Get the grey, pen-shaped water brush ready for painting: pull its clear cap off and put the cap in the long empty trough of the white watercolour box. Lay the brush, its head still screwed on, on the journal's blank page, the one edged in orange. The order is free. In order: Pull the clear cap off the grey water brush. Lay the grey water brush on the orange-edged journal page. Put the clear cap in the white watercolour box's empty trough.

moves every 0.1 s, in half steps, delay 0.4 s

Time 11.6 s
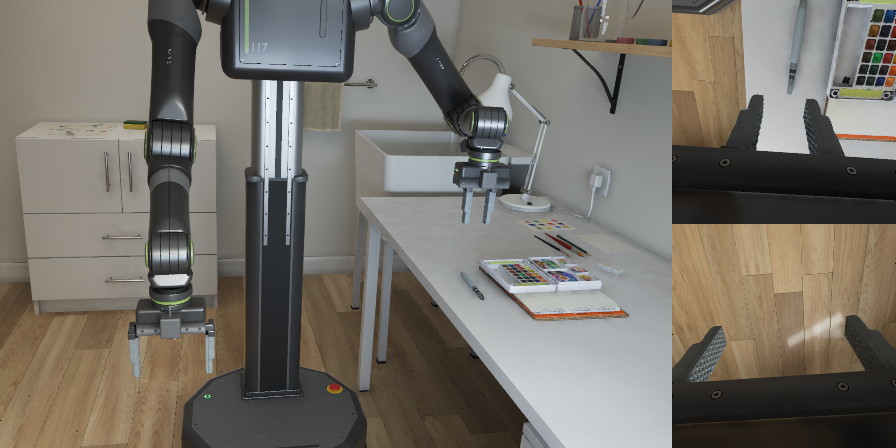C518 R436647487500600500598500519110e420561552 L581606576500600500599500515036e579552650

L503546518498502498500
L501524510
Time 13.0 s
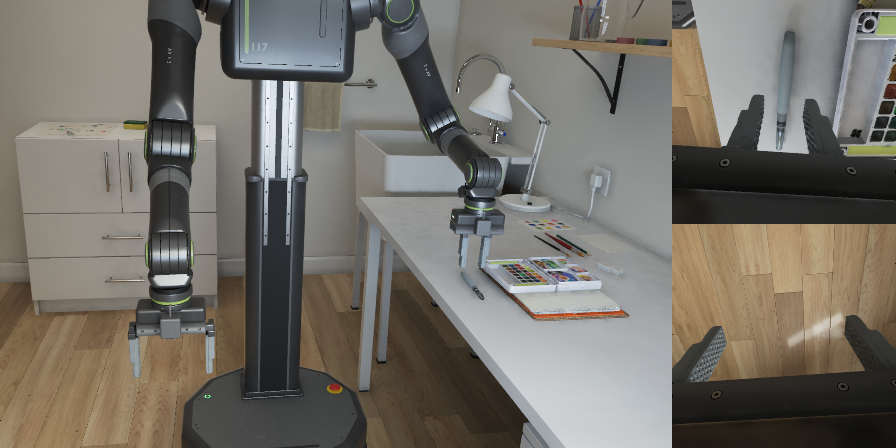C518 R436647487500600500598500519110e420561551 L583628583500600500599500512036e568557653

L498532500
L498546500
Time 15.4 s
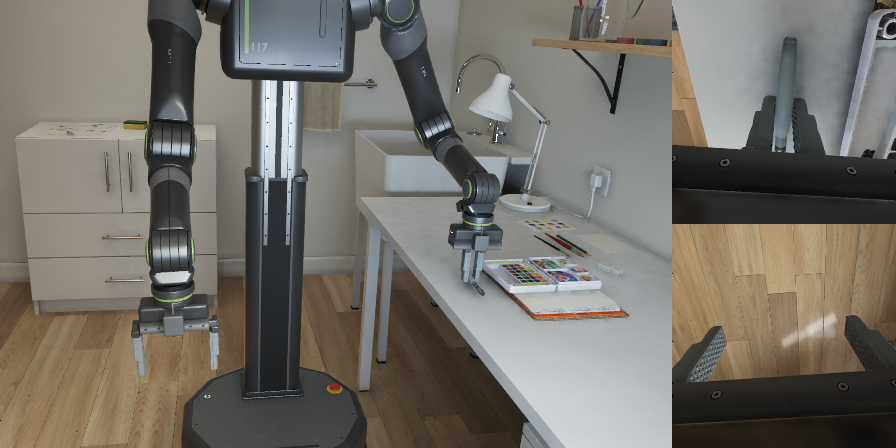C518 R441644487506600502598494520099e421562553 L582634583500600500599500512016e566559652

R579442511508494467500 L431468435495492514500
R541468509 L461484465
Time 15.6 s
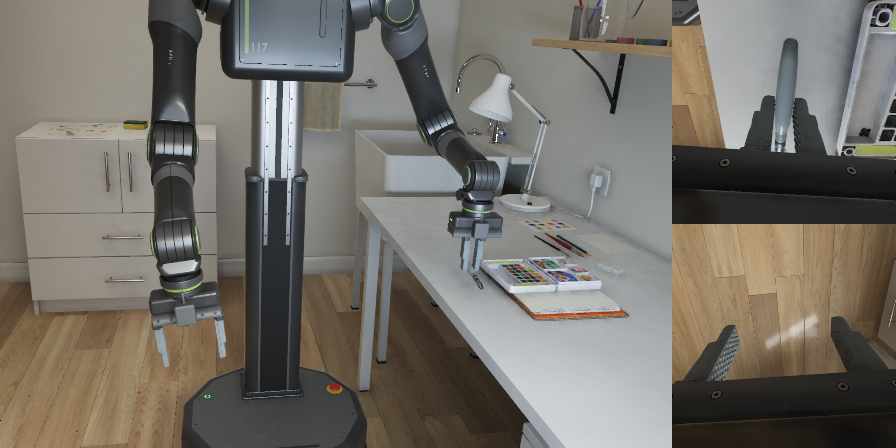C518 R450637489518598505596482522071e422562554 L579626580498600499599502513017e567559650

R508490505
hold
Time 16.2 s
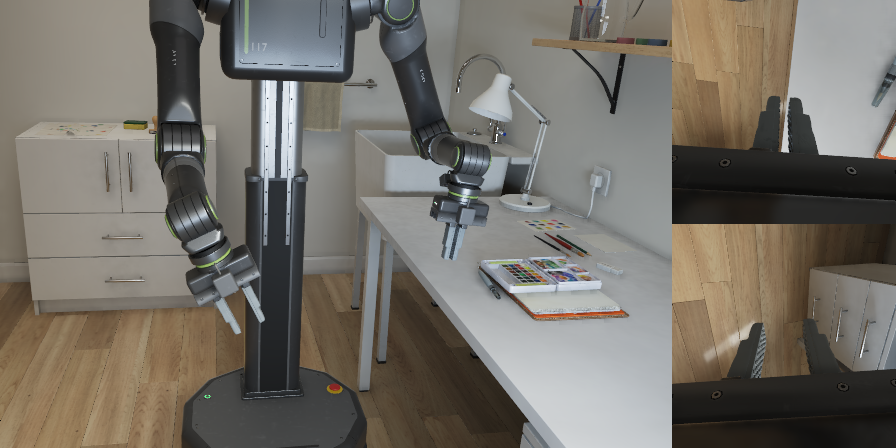C518 R468624492541591512587457525034e425562554 L565618565488599494597513519007e562565641

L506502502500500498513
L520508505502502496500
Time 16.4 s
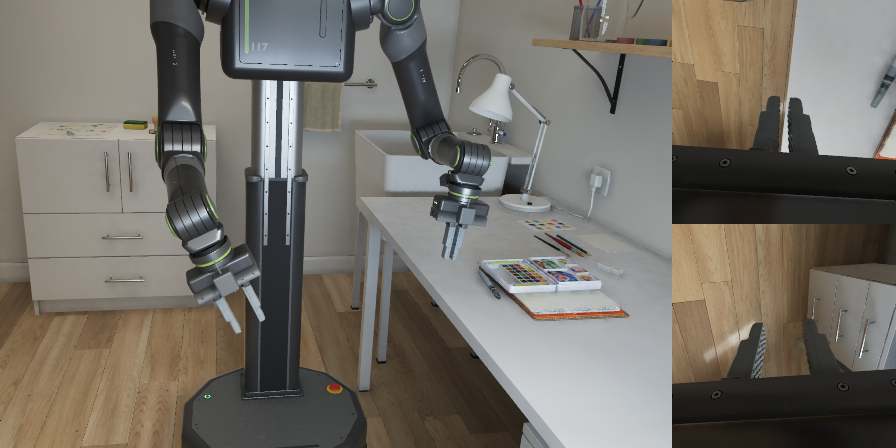C518 R468624492541590512587457525034e425562554 L565618565488599494597513519007e562565641

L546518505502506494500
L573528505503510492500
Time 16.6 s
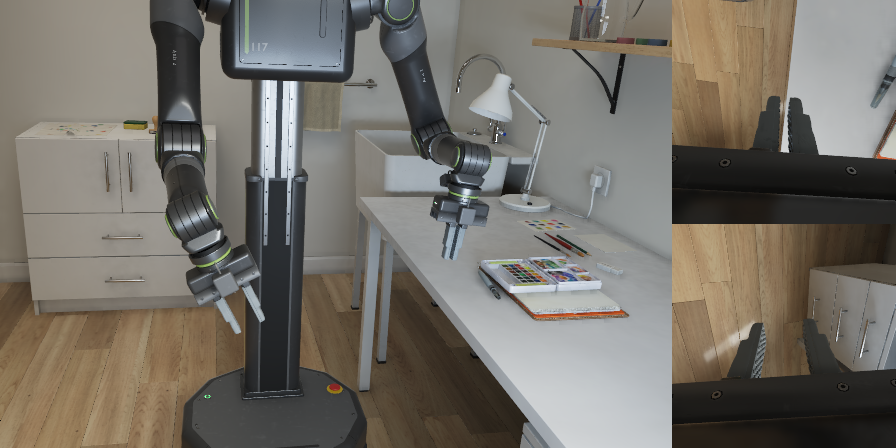C518 R468625491541590512587457525034e425562554 L565618565488599494597513519007e562565641

L589534506503510490500
L593536506503510488500
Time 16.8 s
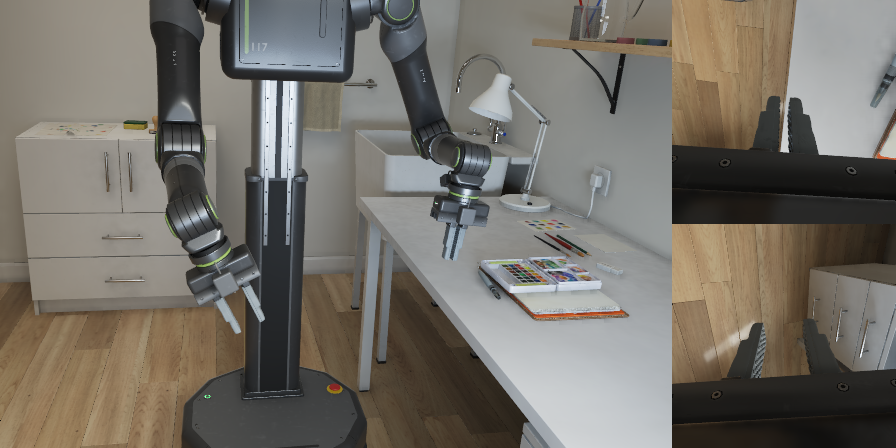C518 R468624492541591512587457525034e425562554 L567618565489599495597512519007e563564641

L579532507503510488500
L554520504503508492500
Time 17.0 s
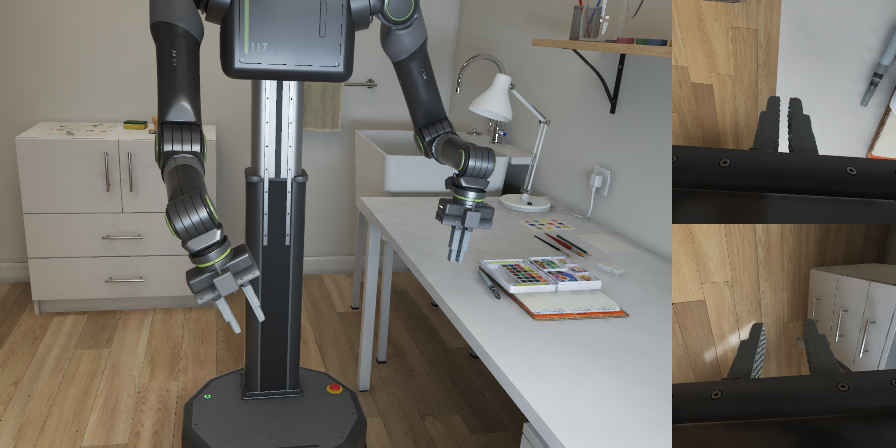C518 R468624492541590512587457525034e425562554 L573621566491600496598509516014e568562640

L530510504502504494500
L510502503
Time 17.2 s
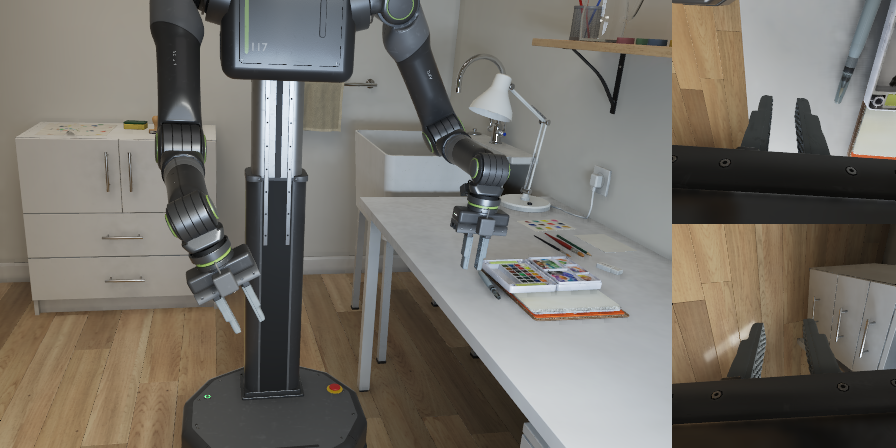C518 R468625492541591512587458525034e425562554 L583625566495600498599506512020e572560638

hold
hold
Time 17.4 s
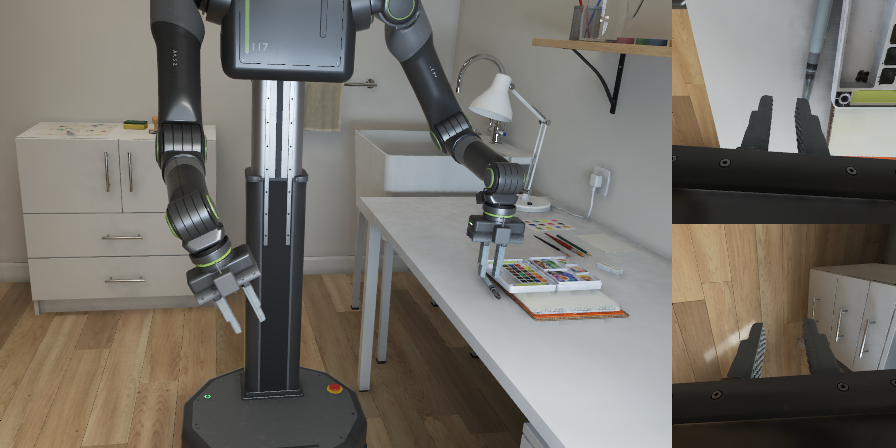C518 R468624492541591512587458525034e425562554 L592629567498600500600502508020e575559636

hold
L498506500
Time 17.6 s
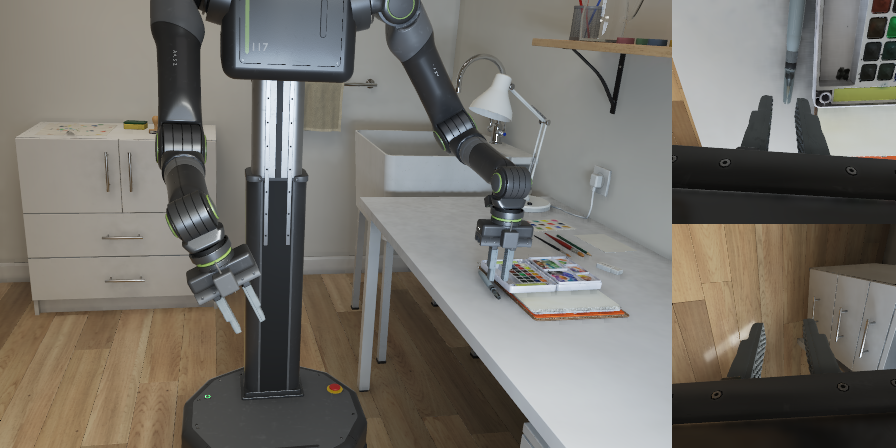C518 R468624492541591512587458525034e425562554 L594630567500600500600500507020e575559636

L498514500
L496524500
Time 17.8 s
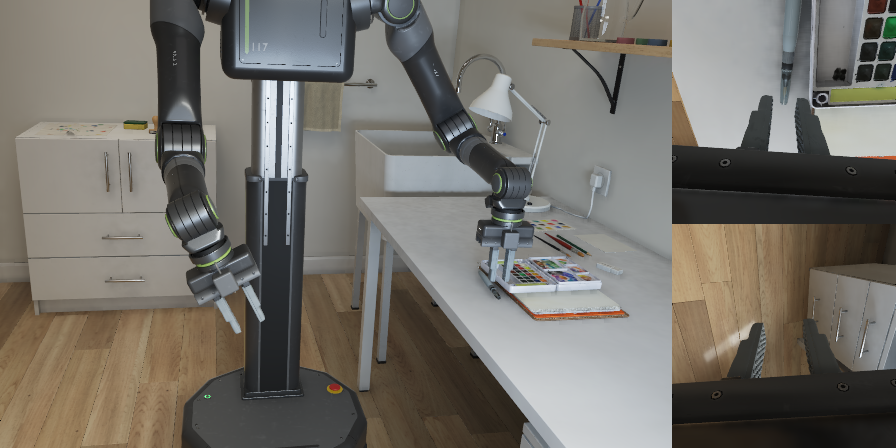C518 R468624492541591512587457525034e425562554 L594629567500600500600500507020e575559636

L496534502
L498532502
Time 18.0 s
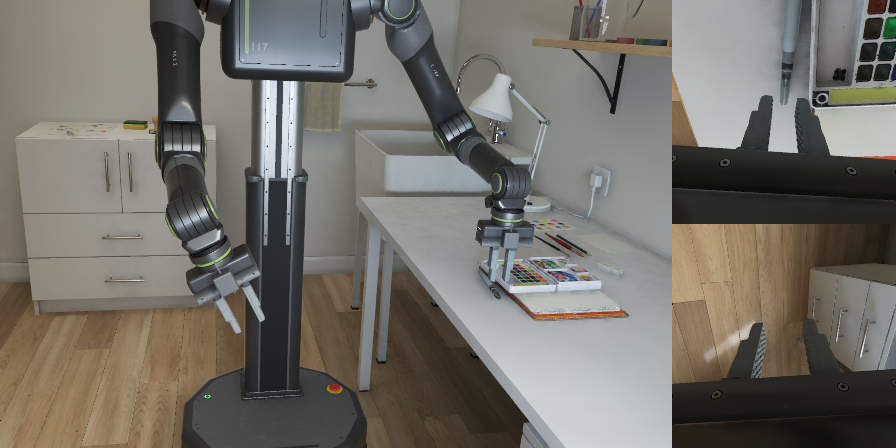C518 R468624492541591512587458525034e425562554 L595630567500600500600500507020e575559636

L498524500
L498516500
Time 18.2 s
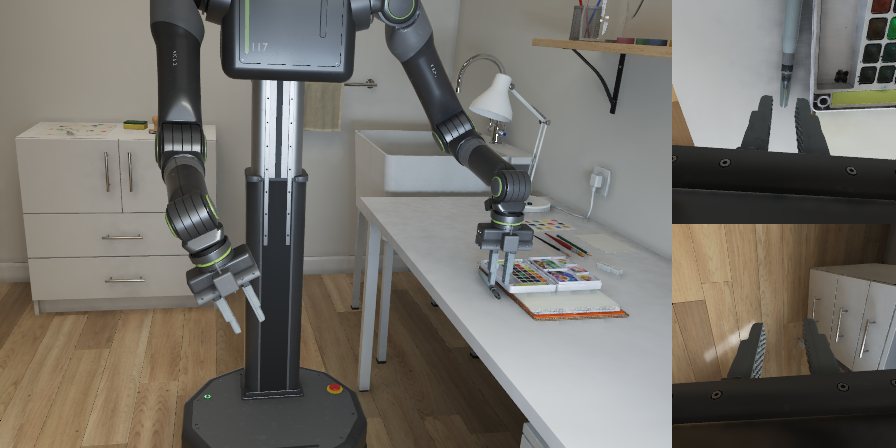C518 R468624492541591512587458525034e425562554 L594633567500600500600500508020e574560635

L498508502
hold
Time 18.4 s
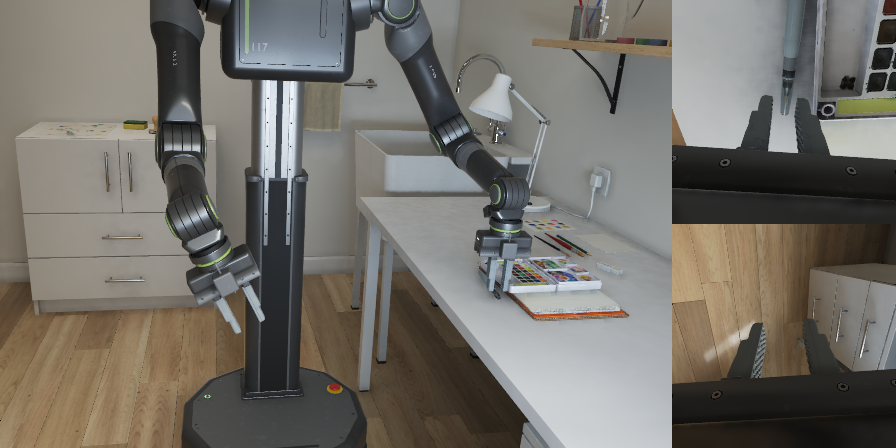C518 R468624492541591512587458525034e425562554 L594637567500600500600500508020e572561634

hold
L498498502500500500488
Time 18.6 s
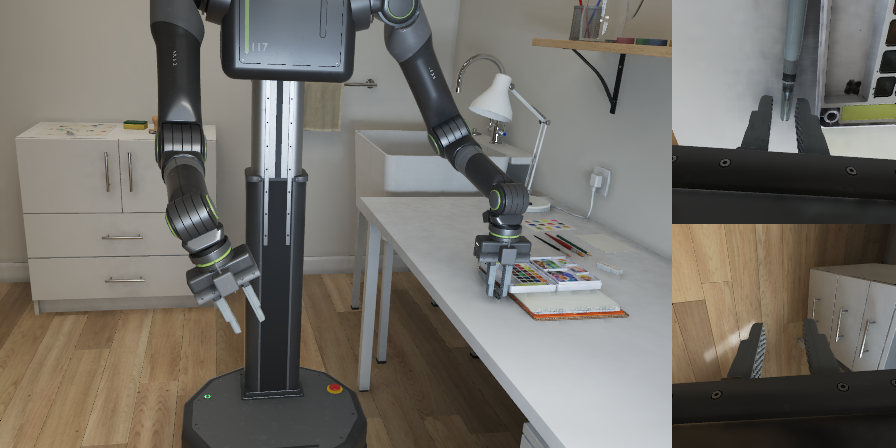C518 R468624492541591512587458525034e425562554 L594639567500600500600500507020e571562633

hold
hold
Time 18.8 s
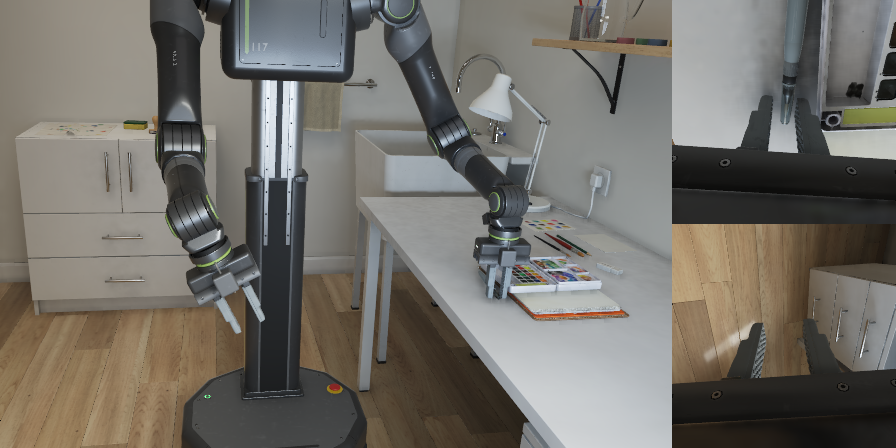C518 R468624492541591512587458525034e425562554 L594640567500600500600500507020e571562633

hold
L498498502500500500497
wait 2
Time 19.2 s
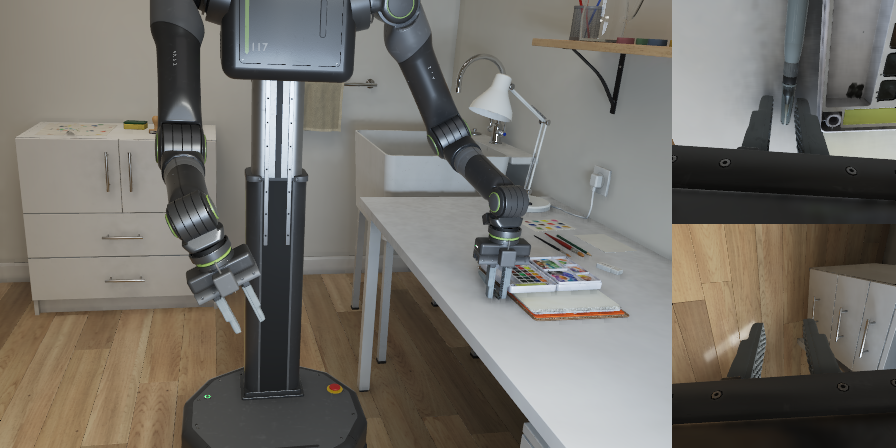C518 R468624492541591512587458525034e425562554 L594640567500600500600500507009e571562633

L492498501
L486498499
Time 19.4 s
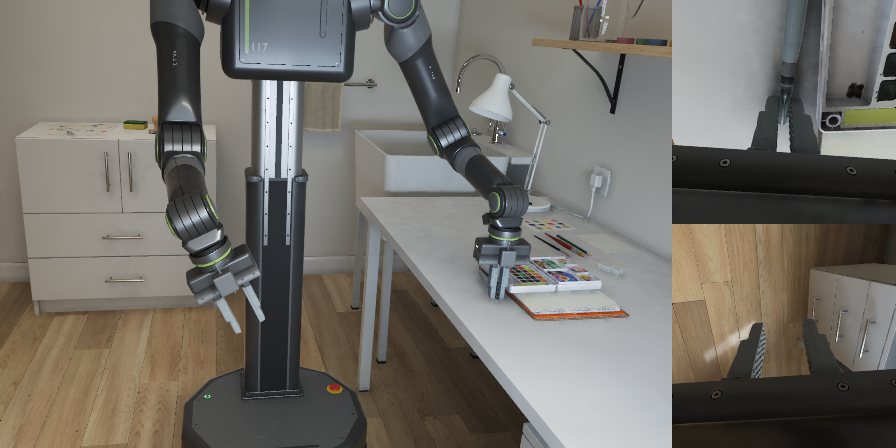C518 R468624492541591512587458525034e425562554 L594640567500600500600500507009e571562633

L476498500
L468498500
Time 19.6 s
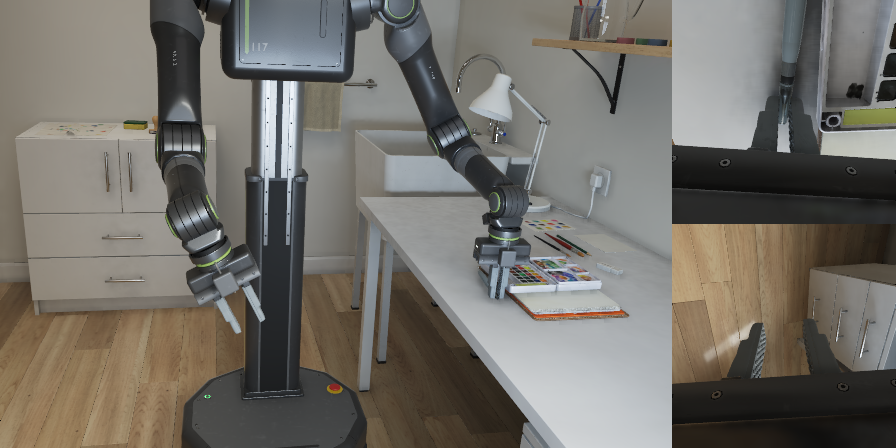C518 R468624492541591512587458525034e425562554 L594640567500600500600500507009e571562633

L472498500
L480498499500500500523
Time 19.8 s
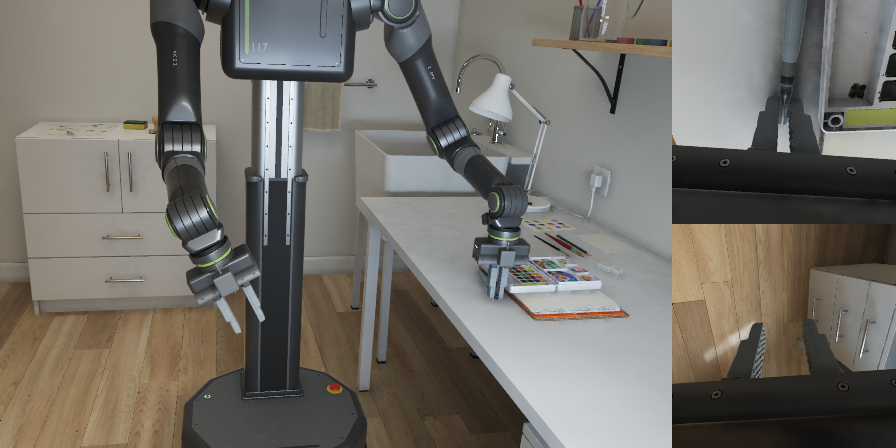C518 R468624492541591512587458525034e425562554 L593640567500600500600500507009e570562633

hold
hold
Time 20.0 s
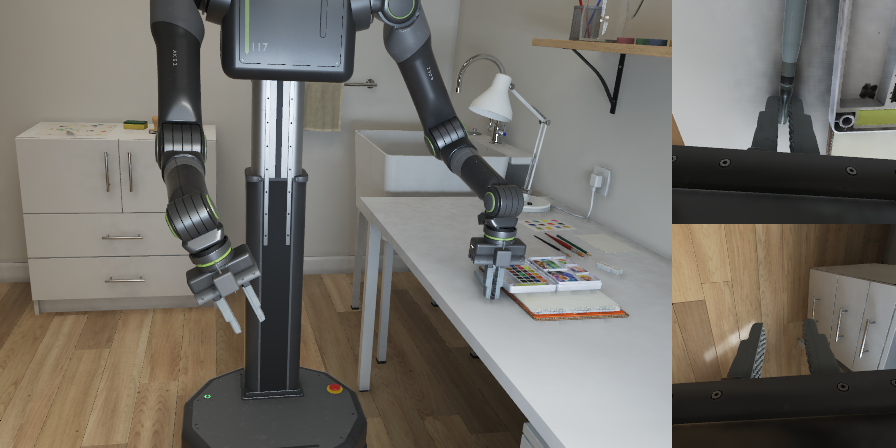C518 R468624492541591512587458525034e425562554 L590640567500600500600500507009e568564634

hold
hold
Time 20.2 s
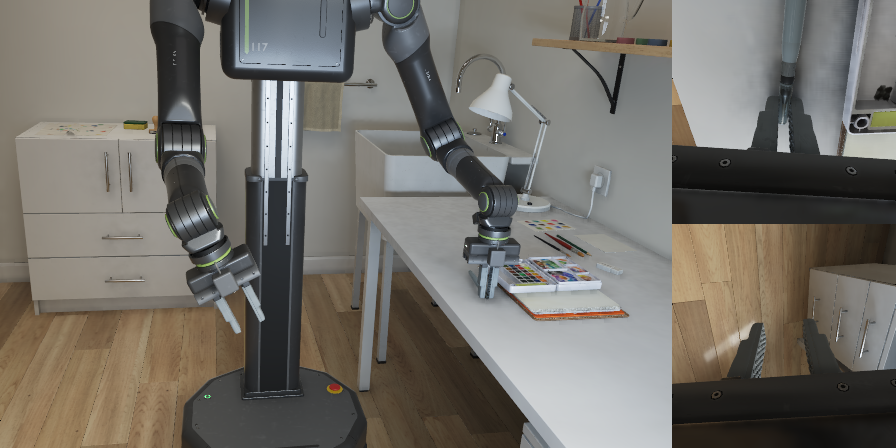C518 R468624492541591512587457525034e425562554 L587640567500600500600500507009e567564634

hold
hold
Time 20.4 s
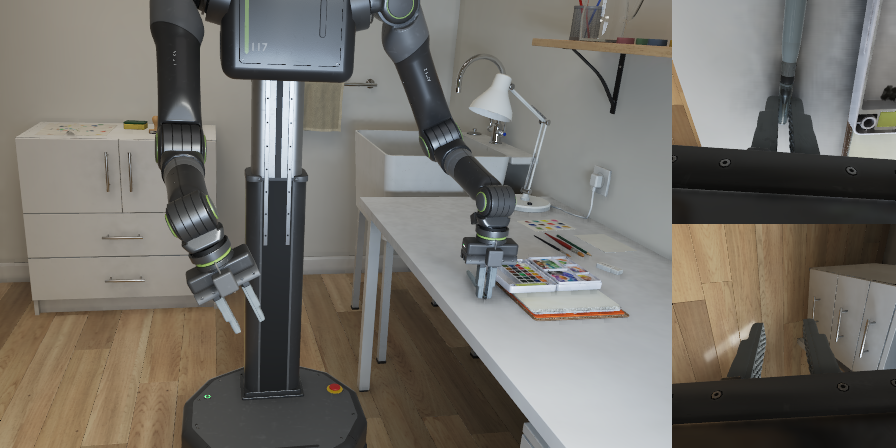C518 R468624492541591512587458525034e425562554 L587640566500600500600500507009e566564634

hold
L497498512
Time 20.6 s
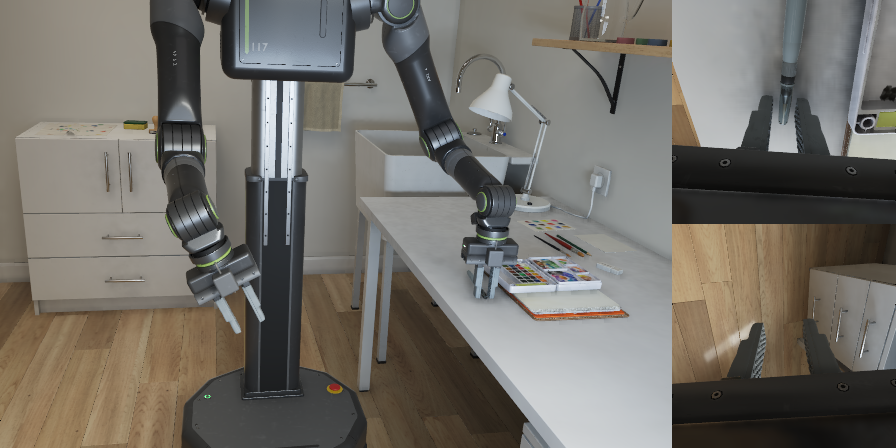C518 R468624492541591512587458525034e425562554 L587640566500600500600500507032e566564634

L498498524
L497498540
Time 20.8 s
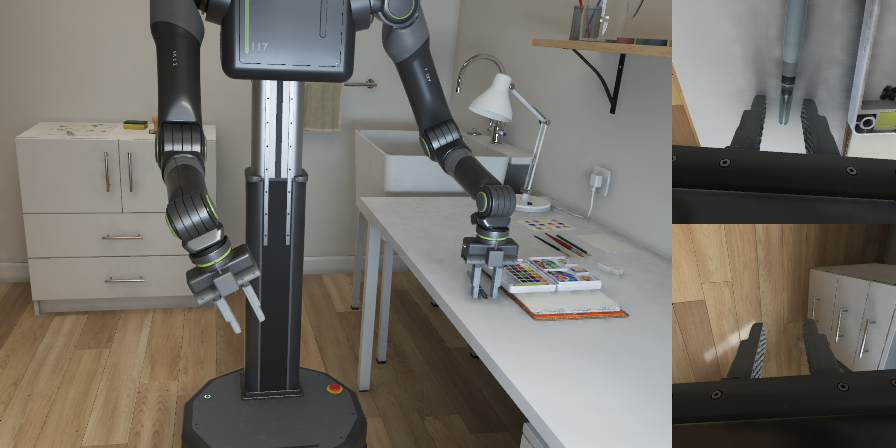C518 R468624492541591512587458525034e425562554 L587640566500600500600500507032e566564634

L496498552500502500500
L496500558
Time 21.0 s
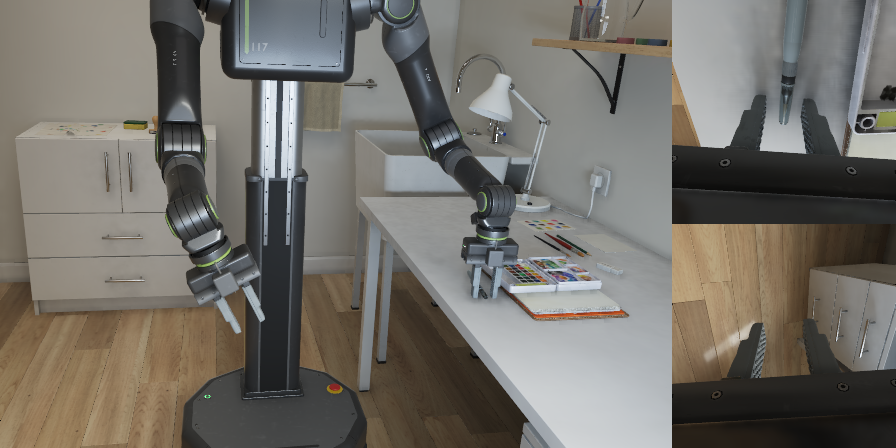C518 R468625492541591512587457525034e425562554 L587640567500600500600500507032e566564634

L496500556
L497498542
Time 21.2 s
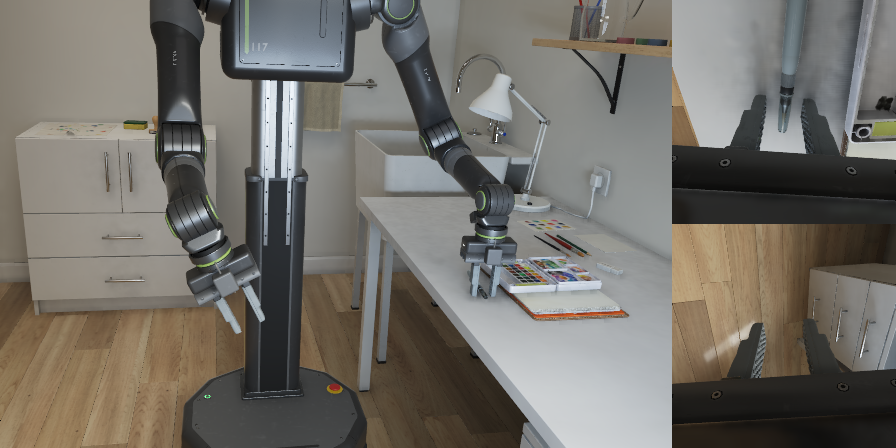C518 R468624492541591512587457525034e425562554 L587640571500600500600500507032e567563638

L498498528
R498500500 L497500514
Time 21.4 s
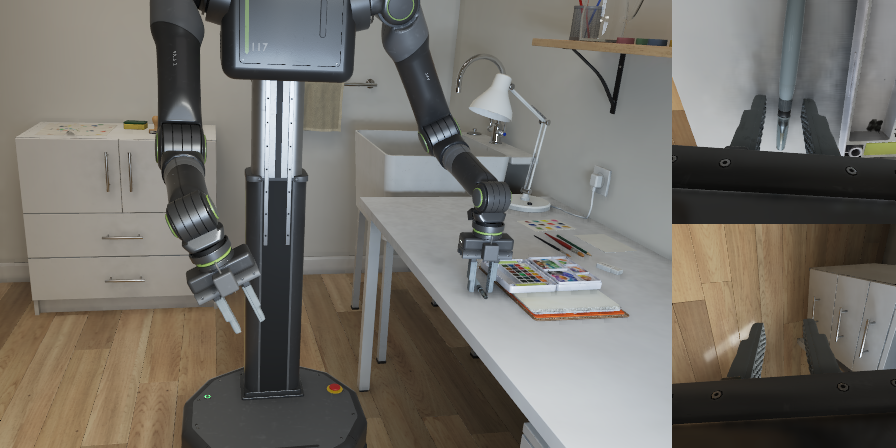C518 R468624492541591512587457525034e425562554 L587640578500600500600500507032e566562644

hold
hold
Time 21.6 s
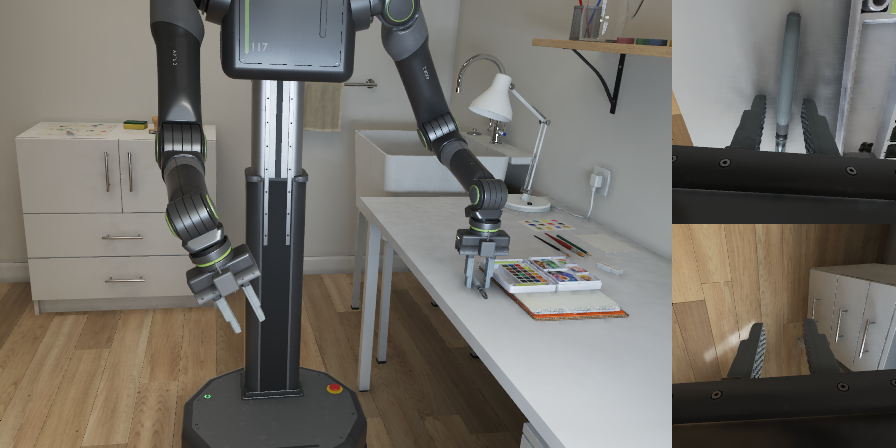C518 R468624492541591512587457525034e425562554 L587640583500600500600500507032e566560649

L498498500500500500477
hold
